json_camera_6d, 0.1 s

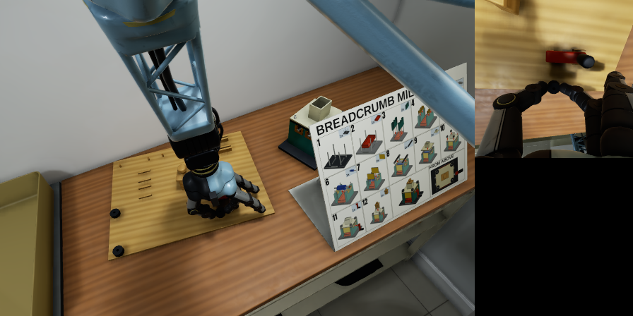R -46 133 697, 12 65 75, 96 -28 9, 20, tips 0 -23 175, 30 105 172, 0 20 177, -30 102 173. Base. Camera 653, -8 -67 -74
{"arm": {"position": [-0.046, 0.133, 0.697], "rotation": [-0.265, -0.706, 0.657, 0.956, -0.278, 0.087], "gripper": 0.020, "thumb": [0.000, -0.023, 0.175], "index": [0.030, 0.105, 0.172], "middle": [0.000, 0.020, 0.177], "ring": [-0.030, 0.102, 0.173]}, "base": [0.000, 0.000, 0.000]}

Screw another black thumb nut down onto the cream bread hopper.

{"arm": {"position": [-0.039, 0.100, 0.672], "rotation": [-0.312, -0.693, 0.650, 0.942, -0.313, 0.120], "gripper": 0.005, "thumb": [0.000, -0.014, 0.172], "index": [0.030, 0.108, 0.170], "middle": [0.000, 0.007, 0.172], "ring": [-0.030, 0.099, 0.175]}, "base": [0.000, 0.000, 0.000]}
